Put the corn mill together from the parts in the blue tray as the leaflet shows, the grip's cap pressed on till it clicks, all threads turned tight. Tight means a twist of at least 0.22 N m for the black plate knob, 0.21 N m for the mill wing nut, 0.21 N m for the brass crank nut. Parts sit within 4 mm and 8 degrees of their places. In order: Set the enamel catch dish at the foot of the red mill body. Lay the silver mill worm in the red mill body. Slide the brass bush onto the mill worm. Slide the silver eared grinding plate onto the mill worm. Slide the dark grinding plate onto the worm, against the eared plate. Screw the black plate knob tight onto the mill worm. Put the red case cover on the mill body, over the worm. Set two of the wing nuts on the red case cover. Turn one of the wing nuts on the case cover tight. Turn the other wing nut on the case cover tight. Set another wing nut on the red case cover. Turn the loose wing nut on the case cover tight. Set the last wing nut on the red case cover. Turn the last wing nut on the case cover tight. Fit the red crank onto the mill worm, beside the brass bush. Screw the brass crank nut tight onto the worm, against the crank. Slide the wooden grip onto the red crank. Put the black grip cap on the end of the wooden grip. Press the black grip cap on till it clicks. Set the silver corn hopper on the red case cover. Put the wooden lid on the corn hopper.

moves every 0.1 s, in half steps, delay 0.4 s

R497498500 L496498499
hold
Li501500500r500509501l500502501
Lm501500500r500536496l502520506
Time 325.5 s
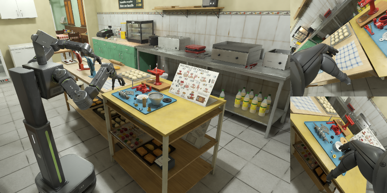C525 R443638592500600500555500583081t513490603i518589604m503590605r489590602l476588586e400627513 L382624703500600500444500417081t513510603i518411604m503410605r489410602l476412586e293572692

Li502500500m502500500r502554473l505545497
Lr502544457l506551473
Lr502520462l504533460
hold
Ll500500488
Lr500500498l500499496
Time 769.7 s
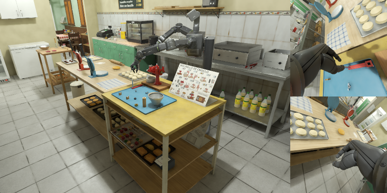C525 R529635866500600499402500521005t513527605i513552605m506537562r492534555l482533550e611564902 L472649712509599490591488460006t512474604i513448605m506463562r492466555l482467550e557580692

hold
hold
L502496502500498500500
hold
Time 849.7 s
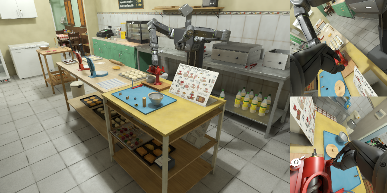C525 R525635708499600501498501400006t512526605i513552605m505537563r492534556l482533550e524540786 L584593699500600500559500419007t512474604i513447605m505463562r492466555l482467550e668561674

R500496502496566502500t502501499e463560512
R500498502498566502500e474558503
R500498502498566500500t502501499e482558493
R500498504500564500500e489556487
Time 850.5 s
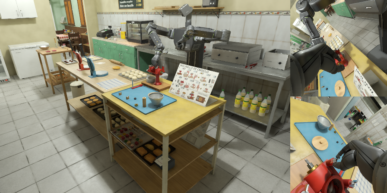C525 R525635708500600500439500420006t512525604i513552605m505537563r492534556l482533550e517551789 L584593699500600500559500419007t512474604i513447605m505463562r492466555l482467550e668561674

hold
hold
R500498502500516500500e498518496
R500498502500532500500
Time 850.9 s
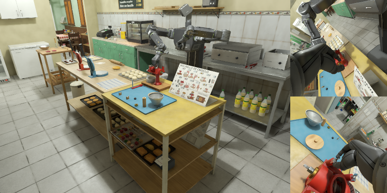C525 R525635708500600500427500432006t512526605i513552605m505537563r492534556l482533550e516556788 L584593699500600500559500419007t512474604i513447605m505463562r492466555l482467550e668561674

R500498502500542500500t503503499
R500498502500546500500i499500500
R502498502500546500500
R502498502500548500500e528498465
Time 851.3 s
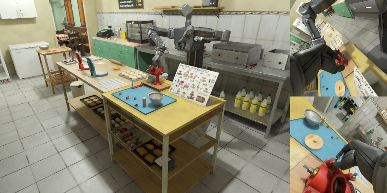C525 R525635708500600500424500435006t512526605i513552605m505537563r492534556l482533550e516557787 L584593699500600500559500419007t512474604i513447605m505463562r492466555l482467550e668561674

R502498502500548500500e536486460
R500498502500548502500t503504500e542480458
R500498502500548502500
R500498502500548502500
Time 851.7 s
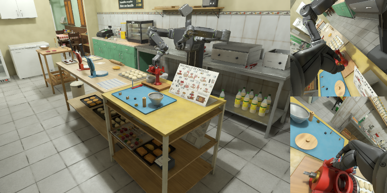C525 R525635708501600501410501457006t513526604i513552605m505537563r492534556l482533550e518559784 L584593699500600500559500419007t512474604i513447605m505463562r492466555l482467550e668561674

R500498502500548500500i500499500e532502467
R498498502500548500500i500499500e542492462
R498498502500548500500t503503499i500500499e548486460
R498498500500548500500i500500499e554484461
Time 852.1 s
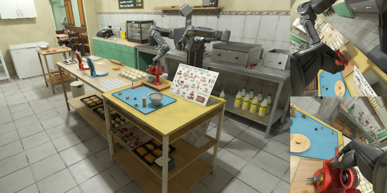C525 R525635708500600500401500483005t513527605i513552605m505537563r492534556l482533550e524557777 L584593699500600500559500419007t512474604i513447605m505463562r492466555l482467550e668562674

R500498500500548500500e556486461
R500498500500544502500i500500501e554490465
R498498502500532502500t503503499
hold
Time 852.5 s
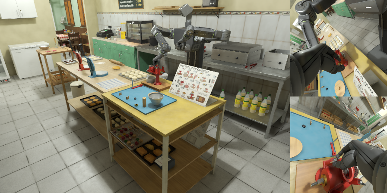C525 R525635708501600501401500511005t513526605i513552605m505537563r492534556l482533550e530556772 L584593699500600500559500419007t512474604i513447605m505463562r492466555l482467550e668561674

R498498502
Rt503502499
hold
hold
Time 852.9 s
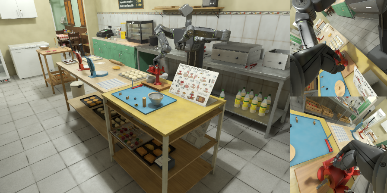C525 R525635708500600501406500533005t512527604i513552606m505537563r492534556l482533550e538554766 L584593699500600500559500419007t512474604i513447605m505463562r492466555l482467550e668561674

hold
Rt503502500
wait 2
R498496502498496500500
R498496502498492500500
R498496502500482500500e488498509
R498494502500472500500e475502517
R500494502500466500500
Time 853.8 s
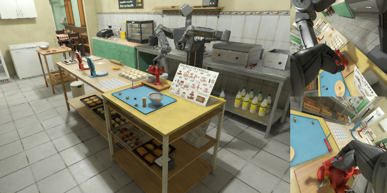C525 R525635708500600501406500534005t512527604i513552606m505537563r492534556l482533550e538554766 L584593699500600500559500419007t512474604i513447605m505463562r492466555l482467550e668561674

R500492504500466500500e467504524
R500482504498476500500e473500521
R500476504e479498517
R500478504
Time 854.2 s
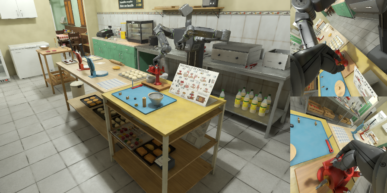C525 R525634708500600501403500526005t513526604i513552606m505537563r492534556l482533550e536554768 L584593699500600500559500419007t512474604i513447605m505463562r492466555l482467550e668561674

R502488502500498500500t500501500
Rt498499501
hold
R500498504
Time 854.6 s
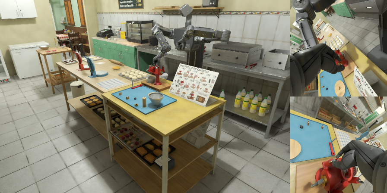C525 R525632708500600500401500511004t515528604i513552606m505537563r492534556l482533550e531553772 L584593699500600500559500419007t512474604i513447605m505463562r492466555l482467550e668561674

Rt499499500
hold
hold
R500498504500496500500
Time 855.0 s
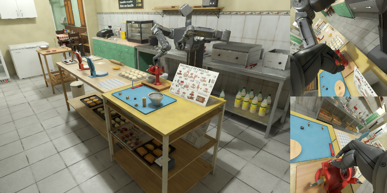C525 R525631708500600500401500510005t513527605i513552606m505537563r492534556l482533550e531553772 L584593699500600500559500419007t512474604i513447605m505463562r492466555l482467550e668561674

R500498504500490500500e490508506
R500498504500480500500e481510513
R500500504500472500500
R500498504500462500500e473506523
R502498504500456500500
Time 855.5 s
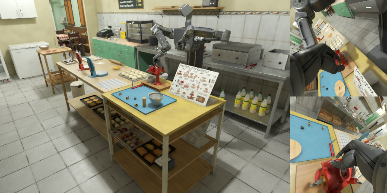C525 R525631708500600501400500509005t513526605i513552606m505537563r492534556l482533550e531553772 L584593699500600500559500419007t512474604i513447605m505463562r492466555l482467550e668561674

R502498504498452500500
R502498504498450498500
R500498504500450498500
R502498504500450500500
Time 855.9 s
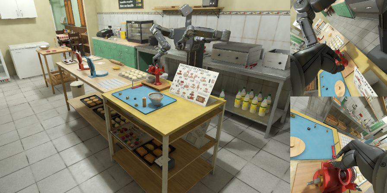C525 R525631708500600501401500489005t513526605i513552606m505537563r492534556l482533550e526553776 L584593699500600500559500419007t512474604i513447605m505463562r492466555l482467550e668561674

R502498504500450500500e468508537
R500498504498450500500e462522540
R500498506500450500500e458534544
R500500506500450498500e460538544
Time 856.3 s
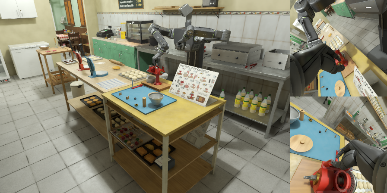C525 R525631708500600501407500464005t513526605i513552606m505537563r492534556l482533550e523552780 L584593699500600500559500419007t512474604i513447605m505463562r492466555l482467550e668561674

R500500506500450500500
R500500504498450500500
R500498504498450500500
R500498504498450498500
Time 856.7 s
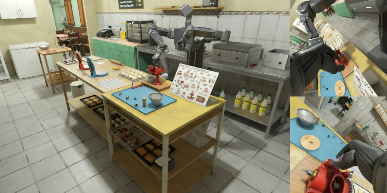C525 R525631708500600501421500439005t513526605i513552606m505537563r492534556l482533550e517555786 L584593699500600500559500419007t512474604i513447605m505463562r492466555l482467550e668561674

R500498504500452498500
R500498504500452500500
R500498504498450500500
R500498504498450500500
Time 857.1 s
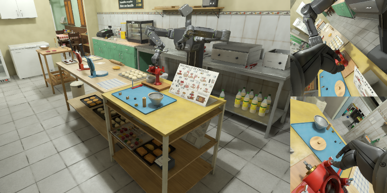C525 R525631708500600501442500418005t513526605i513552606m505537563r492534556l482532550e512558793 L584593699500600500559500419007t512474604i513447605m505463562r492466555l482467550e668562674

R500498504498450500500e493498516
R500498504500450500500
R500498504500450500500
R500500504500450498500
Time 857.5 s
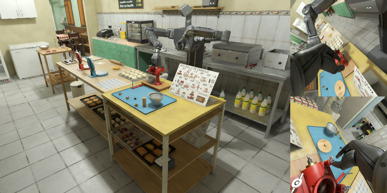C525 R525631709500600501468501405005t513526605i513552606m505537563r492534556l482533550e510559797 L584593699500600500559500419007t512474604i513447605m505463562r492466555l482467550e668562674

R500500504498450498500
R500498504498450500500
R500498504498450500500
R500498504500450500500
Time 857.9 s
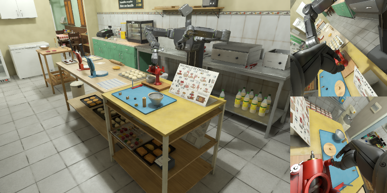C525 R525631709500600501496501400005t513526605i513552606m505537563r492534556l482533550e509559800 L584593699500600500559500419007t512474604i513447605m505463562r492466555l482467550e668561674

R502500504500450500500
R502500502500450500500
R502500502498450500500
R500500502498450500500
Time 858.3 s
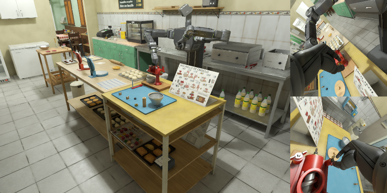C525 R525631709500600501528501404005t513526605i513552606m505537563r492534556l482533550e507566802 L584593699500600500559500419007t512474604i513447605m505463562r492466555l482467550e668561674

R500500504500450500500
R500500504500450500500e513526471
R502500504500448500500
R502500504500450500500
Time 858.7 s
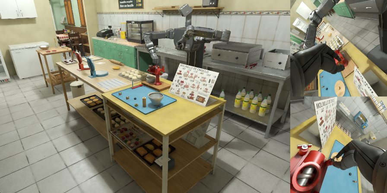C525 R525631709500600500554500416005t513526605i513552606m505537563r492534556l482533550e507574800 L584593699500600500559500419007t512474604i513447605m505463562r492466555l482467550e668561674

R502500504500450500500e522508459
R502500504500450500500
R502500502498450500500
R502500504500450500500
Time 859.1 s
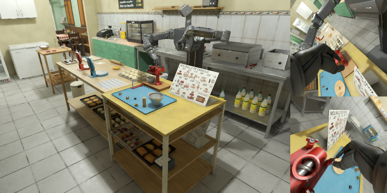C525 R525631709500600501574500433005t513526605i513552606m505537563r492534556l482533550e509577797 L584593699500600500559500419007t512474604i513447605m505463562r492466555l482467550e668562674

R502500504500450500500e535496448
R502500504500452500500e537474442
R504502502500456500500e541452442
R502502502500464502500e547444442 Le494498500
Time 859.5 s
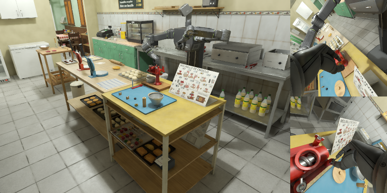C525 R525631709500600500592500460005t513526605i513552606m505537563r492534556l482533550e513579788 L584593699500600500559500419007t512474604i513447605m505463562r492466555l482467550e668561674

R498508502
R496516504500490502500
R498516506
hold
